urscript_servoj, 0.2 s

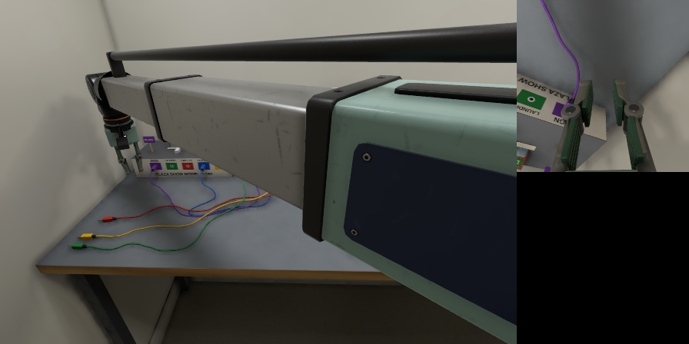R joints 43 88 237 243 -1 -83 14, 742 -661 94, 5 -7 -100, 84 54 0, 22. Torso joints 666. Base. Camera 333 -55 421, 6 -87 -49, -100 -5 -3
servoj([0.7581, 1.5340, 0.237, 0.243, -0.0181, -1.4538, 0.2410])
rq_move(197)
set_torso([0.666])
set_base([0.000, 0.000, 0.0000])

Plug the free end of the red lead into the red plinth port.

servoj([0.7359, 1.5335, 0.229, 0.235, -0.0021, -1.4511, 0.0442])
set_base([0.000, 0.000, -0.0001])
